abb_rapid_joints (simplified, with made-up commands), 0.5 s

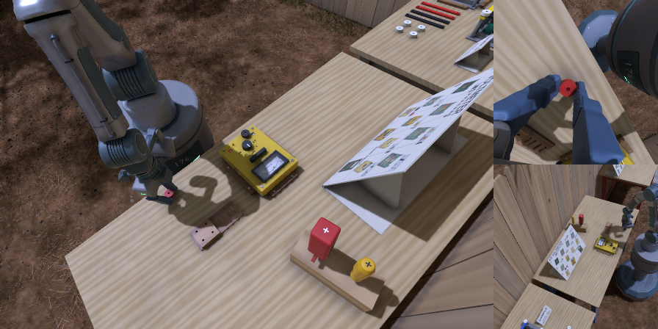R joints 23 15 142 6 28 -69, 312 -106 29, -7 8 -99, -64 76 11, 27. Torso joints 100. Base. Camera 791 -86 697, -49 25 -84, 62 78 -13
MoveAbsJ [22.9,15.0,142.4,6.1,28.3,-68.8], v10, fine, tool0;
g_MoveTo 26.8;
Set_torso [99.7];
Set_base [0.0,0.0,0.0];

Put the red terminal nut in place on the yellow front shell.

MoveAbsJ [0.5,8.0,144.3,7.3,33.3,-61.6], v300, fine, tool0;
g_MoveTo 18.5;
Set_base [0.1,0.0,0.0];
